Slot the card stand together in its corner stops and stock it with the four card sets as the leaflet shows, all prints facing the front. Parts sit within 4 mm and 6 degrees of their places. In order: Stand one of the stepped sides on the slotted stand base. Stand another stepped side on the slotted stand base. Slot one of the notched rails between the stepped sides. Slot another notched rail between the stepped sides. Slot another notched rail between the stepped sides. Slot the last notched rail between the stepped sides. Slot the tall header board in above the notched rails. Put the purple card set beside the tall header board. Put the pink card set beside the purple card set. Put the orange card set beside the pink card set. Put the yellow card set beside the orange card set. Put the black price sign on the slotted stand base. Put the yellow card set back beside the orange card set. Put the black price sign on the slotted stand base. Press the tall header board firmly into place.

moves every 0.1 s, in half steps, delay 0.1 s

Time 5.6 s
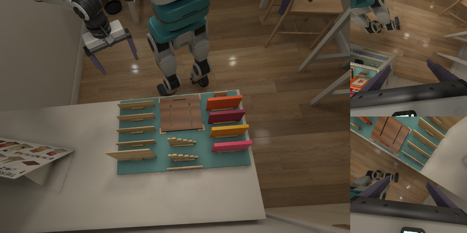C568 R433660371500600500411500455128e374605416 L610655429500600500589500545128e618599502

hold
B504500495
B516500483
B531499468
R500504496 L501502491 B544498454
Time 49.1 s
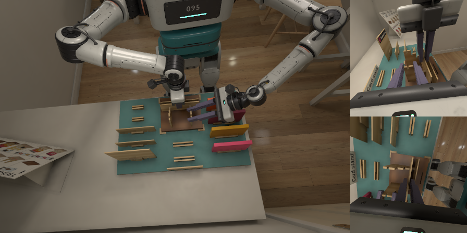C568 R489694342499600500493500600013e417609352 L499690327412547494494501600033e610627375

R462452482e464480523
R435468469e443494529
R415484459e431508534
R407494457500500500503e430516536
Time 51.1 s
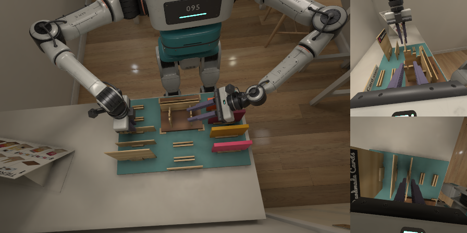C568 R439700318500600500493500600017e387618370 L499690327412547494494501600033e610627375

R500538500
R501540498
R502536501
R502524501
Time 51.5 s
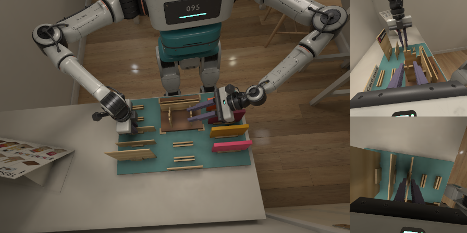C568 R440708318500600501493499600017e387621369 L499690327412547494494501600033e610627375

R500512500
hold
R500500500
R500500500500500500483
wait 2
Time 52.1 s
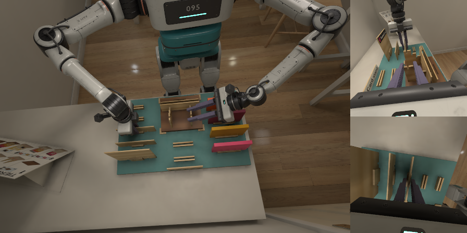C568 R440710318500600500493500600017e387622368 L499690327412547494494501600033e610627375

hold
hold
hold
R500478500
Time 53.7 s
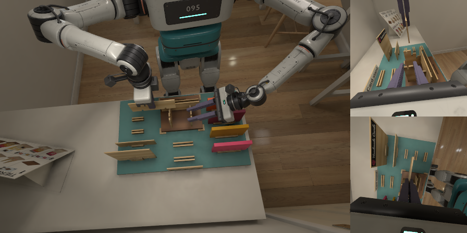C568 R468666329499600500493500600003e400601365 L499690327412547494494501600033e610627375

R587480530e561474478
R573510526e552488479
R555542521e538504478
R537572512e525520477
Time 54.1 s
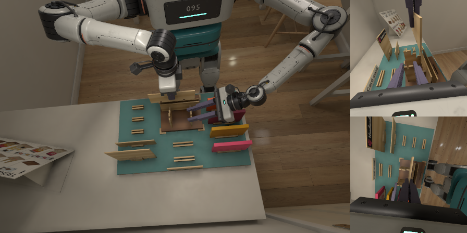C568 R486665336499600500493500600003e413596360 L499690327412547494494501600033e610627375

R521586508e515530479
R510576503e507528483
R503554502
R502528501
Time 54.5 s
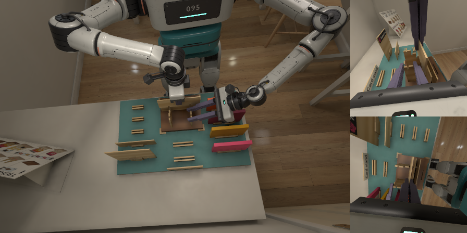C568 R490680337500600500493500600003e418601355 L499690327412547494494501600033e610627375

hold
hold
hold
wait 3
R498510499
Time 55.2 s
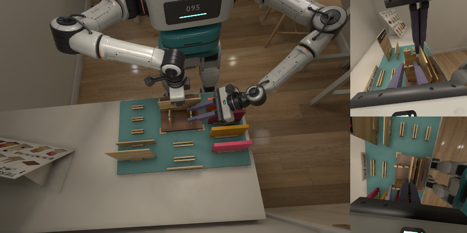C568 R490683337500600500493500600003e418602354 L499690327412547494494501600033e610627375

R499520497
R499522497
R499520497
R498518499
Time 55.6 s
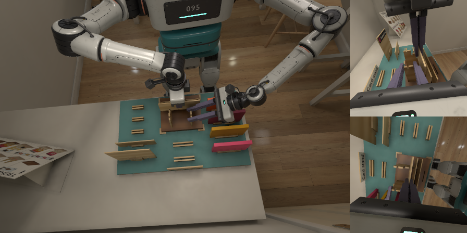C568 R490687337500600500493500600003e418604354 L499690327412547494494501600033e610627375

R500516500
R500516500
R500518500
R500512500
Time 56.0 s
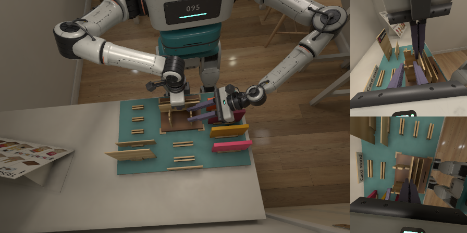C568 R490691337500600500493500600003e418606353 L499690327412547494494501600033e610627375

R500510500
hold
hold
hold
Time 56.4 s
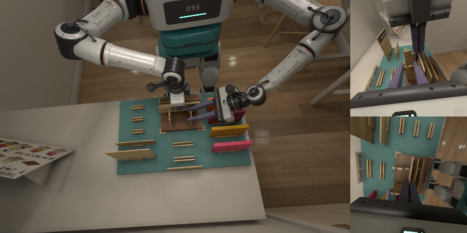C568 R490692337500600500493500600003e418606353 L499690327412547494494501600033e610627375

R498506499
R500510500
R500514500
R500518500
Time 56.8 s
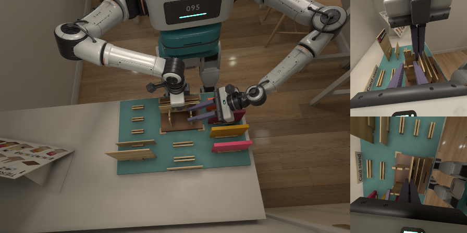C568 R490693337500600500493500600003e418607353 L499690327412547494494501600033e610627375

R500518500
R500518500
R500516500
R500516500
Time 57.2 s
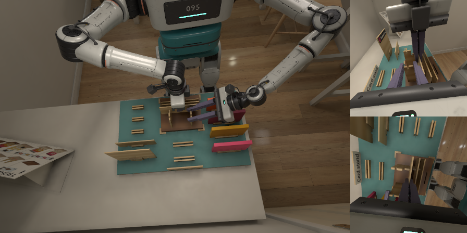C568 R490695336500600500493500600003e419608352 L499690327412547494494501600033e610627375

hold
hold
R500508500
R500502500502500501510 L500500500500500500511
R500500500
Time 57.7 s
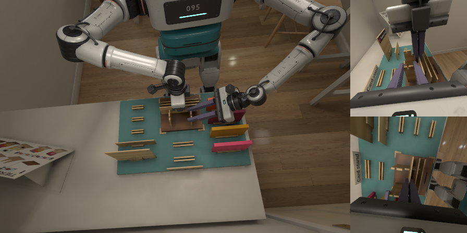C568 R490695336500600500493500600003e419608352 L499690327412546494494501600033e610628375

hold
hold
hold
hold
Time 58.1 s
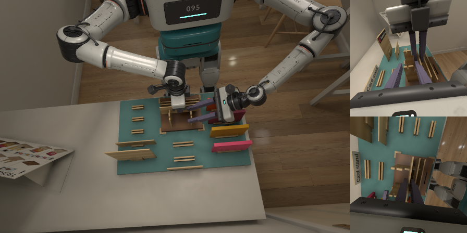C568 R490695337499600500493500600013e419608352 L499690327412546494494501600044e610628375

R500496500 L504498500
R500478500 L521488500
R498456499 L543478502
R495444497e492472514 L569466505500500496500
R487446490 L587458507502500492500
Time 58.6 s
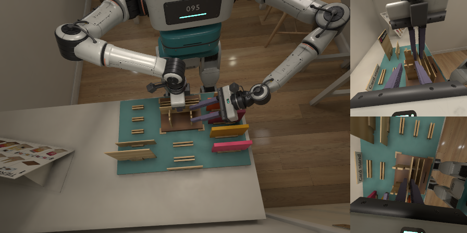C568 R490690336499600500493500600013e418606353 L503688327412547494494501600044e613626378

R463464476 L594454509502500485500e534436550
R438484459 L598456511501502475495
R420502446 L593462515504502458500e509418544
R411514441500500500503 L588470516506502443491e492420533
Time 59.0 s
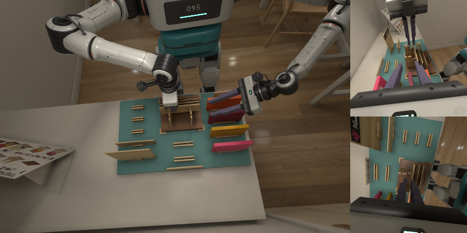C568 R482682331500600500493500600013e412604356 L524678329417556494494501600044e621613389

R410522440 L573482515504500433500e473424514
R411526441500500500504 L559490514505500429492e456432495
R411530441 L557494513505500429500e447440483
R414532441 L567494512504500430500e444446481
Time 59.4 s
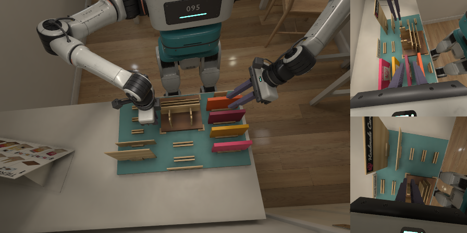C568 R465685320500600501493499600013e401610360 L538674332445584496494500600031e617597393

R418534443497500501500 L582492513504500438500e462464489
R424538448 L592492512503500451500e484484500
R445538463 L580496510501500470500e506498510
R468534479 L559498507501500487497e519510511
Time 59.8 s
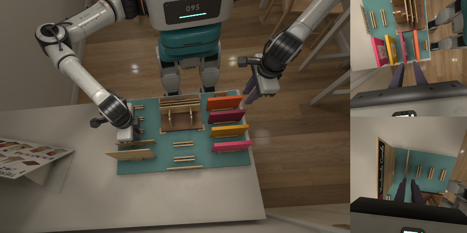C568 R445694306501600500493500600017e396615362 L557672335494600499494500600031e609590391

R485522489 L531500502e515510506
R495512497 L509502501501500498500e504504500
R500506500 L500500500
hold
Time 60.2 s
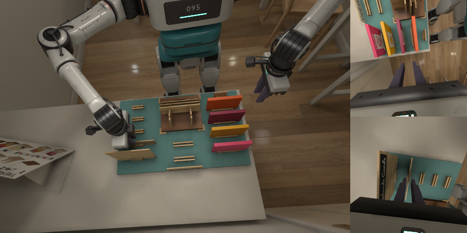C568 R440699303500600500493500600017e395618362 L565671336500600500494500600028e612591393

hold
hold
hold
hold
R501516498
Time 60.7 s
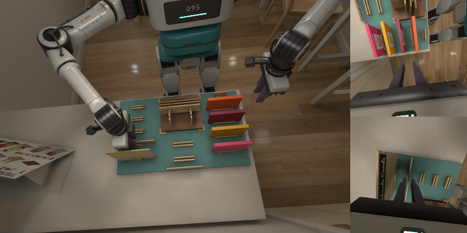C568 R440700303500600500493500600017e395618362 L565671336500600500494500600028e612591393

R501532498
R500536500
R500530500
R502516501500500500500
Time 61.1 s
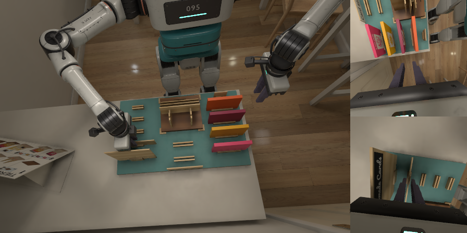C568 R441705303500600500493500600017e396620361 L565671336500600500494500600028e612591393

hold
hold
R500500500500500500483
hold
hold
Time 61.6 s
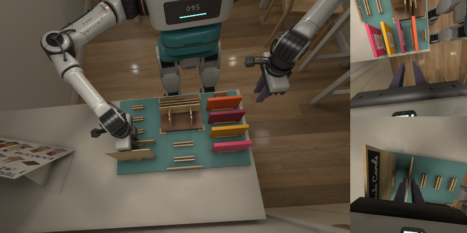C568 R441707303500600500493500600017e396621361 L565671336500600500494500600028e612591393

hold
hold
hold
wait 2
R500478500
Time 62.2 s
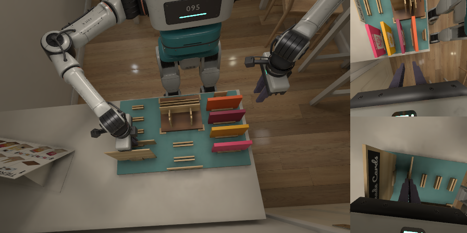C568 R441707303500600500493500600003e396621361 L565671336500600500494500600028e612591393

R500452500
R503424502
R509406505e502462508
R522400513e510452506
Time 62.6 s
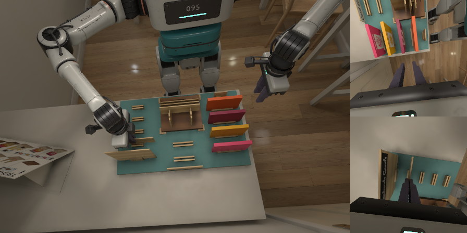C568 R441695303500600500493500600003e395617362 L565671336500600500494500600028e612591393

R540406523
R557420533
R570432539
R580448545
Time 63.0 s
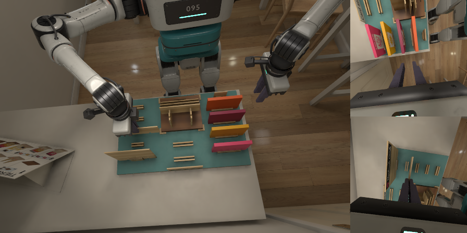C568 R451675309500600500493500600003e398608363 L565671336500600500494500600028e612591393

R587462549
R591472551
R592478553e545470487
R592484553e549470487
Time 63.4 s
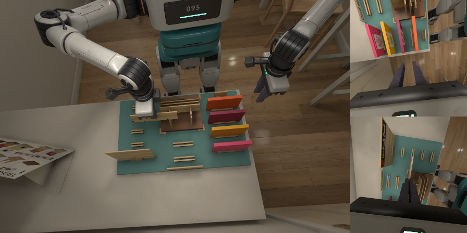C568 R470667320499600500493500600003e406602361 L565671336500600500494500600028e612591393

R588492551e552476486
R575512542
R556534531
R531546518
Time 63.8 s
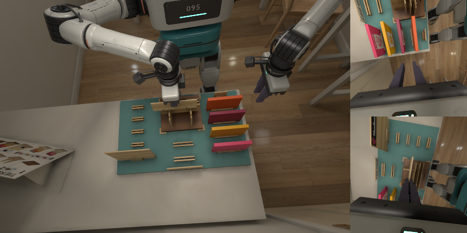C568 R488668330499600500493500600003e417597358 L565671336500600500494500600028e612591393

R512544507
R502528501
hold
R500500500
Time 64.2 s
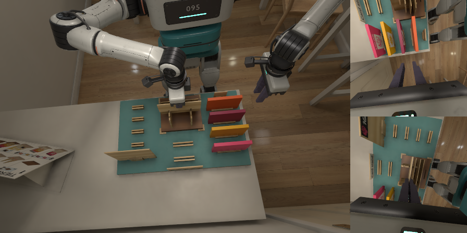C568 R490675332500600500493500600003e419600355 L565671336500600500494500600028e612591393

hold
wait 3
R499510497
R499520497
R499522497
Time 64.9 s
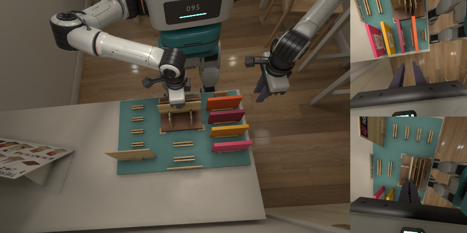C568 R490677331500600500493500600003e419600355 L565671336500600500494500600028e612591393

R499520497
R498518499
R498516499
R500516500
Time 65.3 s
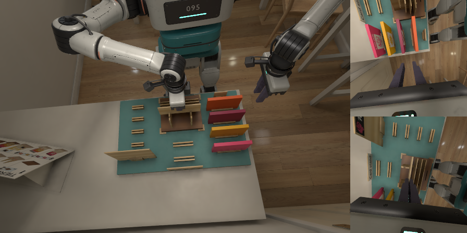C568 R490681331500600500493500600003e419602354 L565671336500600500494500600028e612591393

R500516500
R500512500
hold
hold
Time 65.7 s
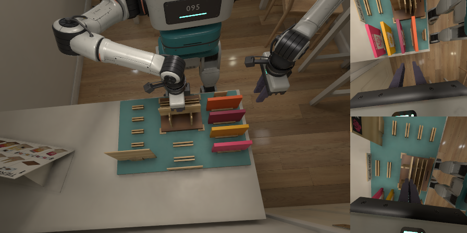C568 R490683331501600500493500600003e419603354 L565671336500600500494500600028e612591393

hold
R500510500
R500514500
R500520500
R500522500e505500499
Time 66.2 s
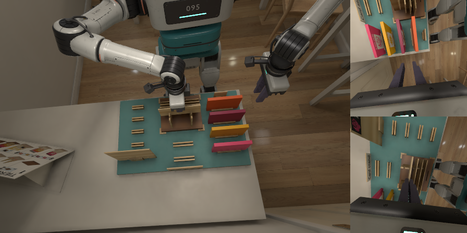C568 R490684331500600500493500600003e419604353 L565671336500600500494500600028e612591393

R500526500
R500528500
R502526501
hold
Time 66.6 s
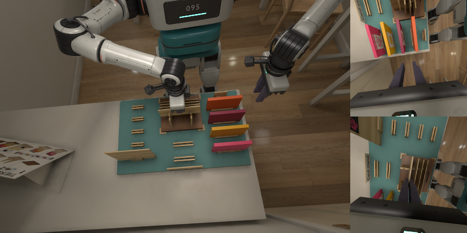C568 R490686331500600500493500600004e420604353 L564671336500600500494500600028e612591393

hold
hold
R500506500
R500502500
hold
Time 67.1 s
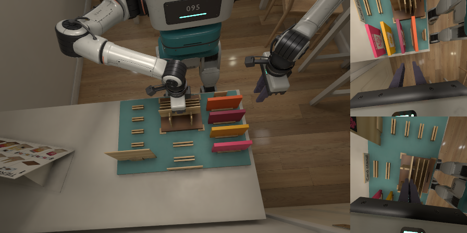C568 R490688331499600500493500600003e420604353 L565671336500600500494500600028e612591393

hold
L479500500
L455502497499500502500
L428504497499500509500
L408506502499500518493
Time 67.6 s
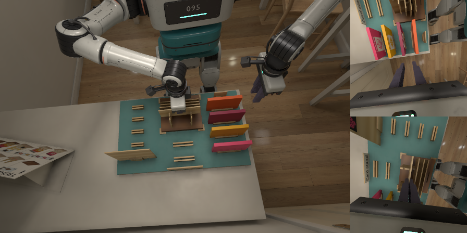C568 R490688331499600500493500600003e420604353 L560671336500600500494500600028e610591391

L394508507498500531500e496512484
L389512512497500545486e516526493
L394514515497500556500e540548503
L402514517497500565495e557568510
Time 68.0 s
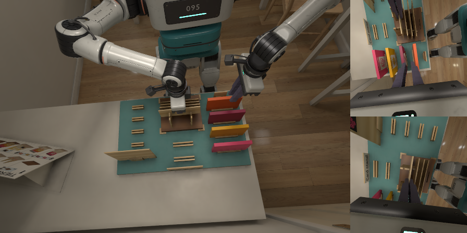C568 R490688331499600500493500600003e420604353 L538673337478598498494500600014e608593387

L408512518496500567500
L408514518497500565493
L405520516495500560500
L404528513495500553500
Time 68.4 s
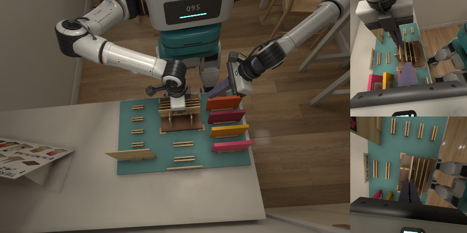C568 R490688331499600500493500600003e420604353 L517676341436577496494500600000e619609388

L407536508498500538500
L416540502499500525500
L434534498499500513500
L456526500499500506500
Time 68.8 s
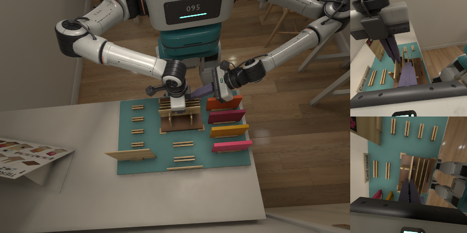C568 R490688331500600500493500600003e420604353 L497684343417555495494500600000e617626381

L479516500
L494510499
hold
hold
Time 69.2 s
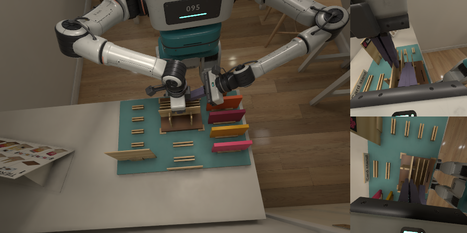C568 R490688331500600500493500600003e420604353 L491687343415553495494500600000e613630377

hold
L500506500
L501512498
L503514499500498500500
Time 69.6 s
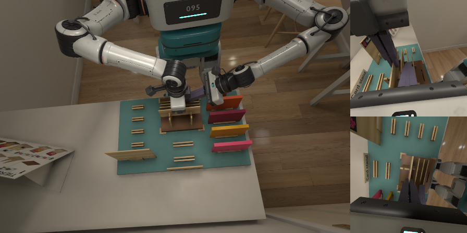C568 R490688331500600500493500600003e420604353 L491689343415553495494500600000e613630377

L503512499
L502514501
L502518501
L503520502
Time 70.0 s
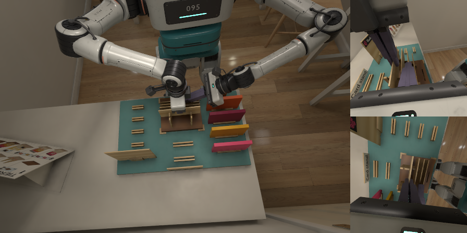C568 R490688331500600500493500600003e420604353 L491689342415552493493501600000e613631377

hold
hold
hold
R500496500
R500490500
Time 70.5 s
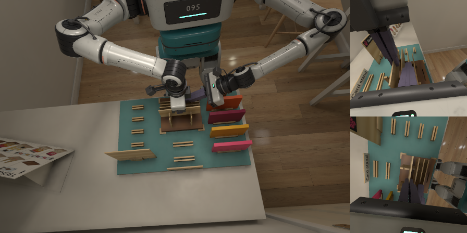C568 R490688331500600500493500600003e420604353 L491689342414551493493501600000e614632378

R500484500
R500480500
R500478500
R501480498
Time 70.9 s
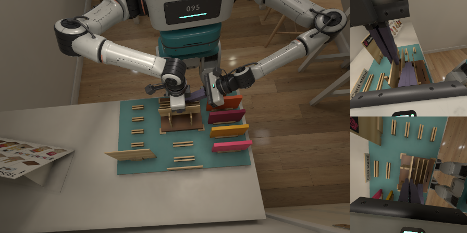C568 R490686331499600500493500600003e420604353 L491689342414551493493501600000e614633378

R501480498
R500480500
R501474503
R500474504
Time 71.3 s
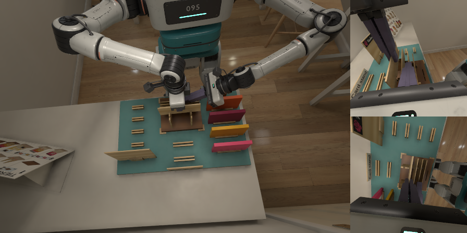C568 R490681331500600500493500600003e419602354 L491689342414551493493501600000e614633378

R499486502
hold
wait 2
R501500498
hold
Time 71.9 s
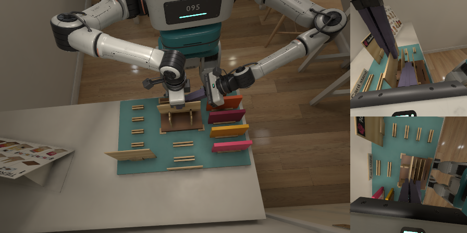C568 R490678332500600500493500600003e419601355 L491689342414551493493501600000e614633378

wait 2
R500510496
R501518494
R503520495
R502518497
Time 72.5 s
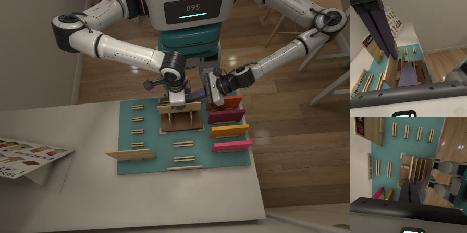C568 R490680331500600500493500600003e420602354 L491689342414551493493501600000e614633378

R501518498
R498518499
R498514499
hold
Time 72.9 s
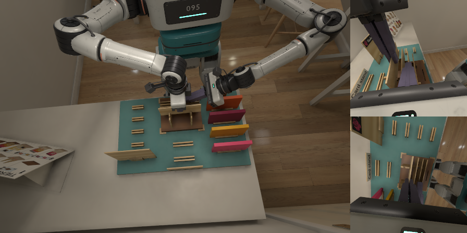C568 R491683331500600500493500600003e420603353 L491689342414551493493501600000e614632378

hold
hold
R498512499
R498516499
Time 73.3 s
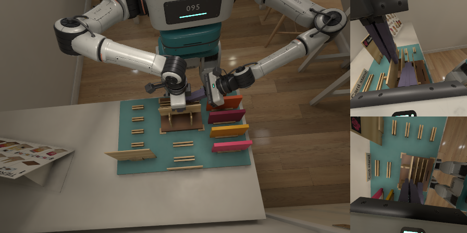C568 R491684331500600500493500600003e420603353 L491689342414551493493501600000e614633378

R498520499
R498524499
R498526499501500498500
R496530500
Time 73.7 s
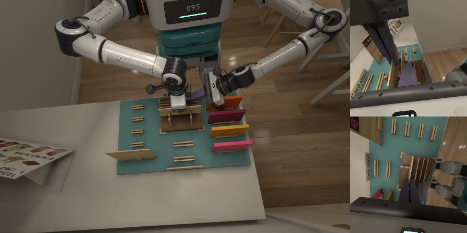C568 R491686331500600499493501600004e420604353 L491689342414551493493501600000e614632378

R496528500
hold
hold
R496512500
R496504500
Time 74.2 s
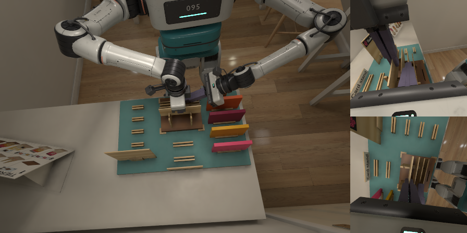C568 R491687331501600499493501600003e419605353 L491689342414551493493501600000e614633378

R496502500
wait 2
R497496498
R497490498
R496484500
